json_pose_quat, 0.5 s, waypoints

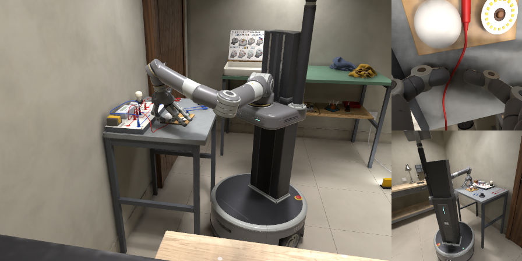R 514 -213 826, -15 2 -99, -45 89 9, 18, tips 0 -22 158, 30 123 159, 0 20 160, -30 123 159. Base. Camera 1254 1045 1396, -54 -74 -39, -80 59 -1
{"arm": {"position": [0.514, -0.213, 0.826], "rotation": [0.070, 0.235, -0.969, -0.028], "gripper": 0.018, "thumb": [0.000, -0.022, 0.158], "index": [0.030, 0.123, 0.159], "middle": [0.000, 0.020, 0.160], "ring": [-0.030, 0.123, 0.159]}, "base": [0.000, 0.000, 0.000]}

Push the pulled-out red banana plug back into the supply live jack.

{"arm": {"position": [0.514, -0.213, 0.808], "index": [0.030, 0.125, 0.156], "ring": [-0.030, 0.125, 0.157]}}
